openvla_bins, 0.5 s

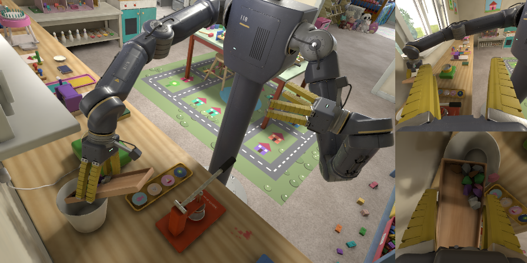R -276 154 676, -20 89 40, 24 -35 91, 95. L 217 -97 666, -81 -42 40, 58 -46 68, 110. Camera 1542, 15 -75 -65

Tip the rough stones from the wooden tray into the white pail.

116 131 116 97 208 164 195 128 128 128 128 128 128 255
